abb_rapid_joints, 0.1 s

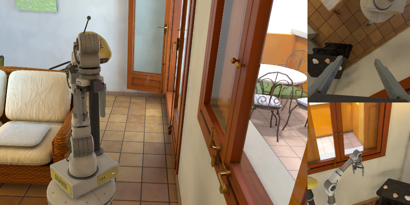R joints 24 -3 0 68 0 112 -26, 312 -132 1302, 5 -2 -100, -4 100 -2, 80. Torso joints 194. Camera 1052 -615 1719, -64 67 -38, 71 70 5
MoveAbsJ [24.1,-3.2,-0.4,68.3,0.2,112.0,-26.4], vmax, fine, tool0;
g_MoveTo 80.0;
Set_torso [194.4];

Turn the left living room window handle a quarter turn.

MoveAbsJ [23.2,-4.7,0.3,70.2,0.9,108.0,-27.7], vmax, fine, tool0;
